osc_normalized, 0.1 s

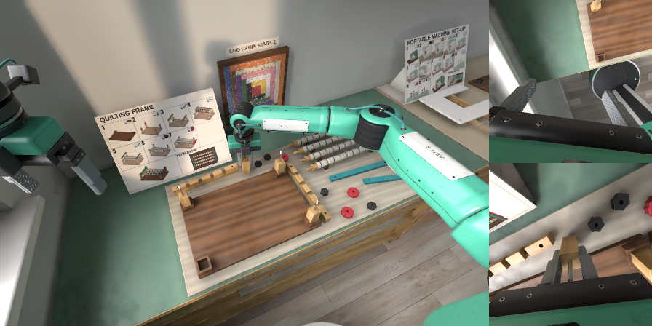R 743 -252 73, 1 0 -100, -57 -82 -1, 27. L 664 196 426, 0 0 -100, -71 -71 0, 110. Base. Camera 296 112 709, 52 -42 -75, -67 -74 -5

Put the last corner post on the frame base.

[-0.006, 0.018, 0.080, 0.000, 0.000, 0.000, 0.99, 0.000, 0.000, 0.000, 0.000, 0.000, 0.000, -1.00, 0.000, 0.000, 0.000]
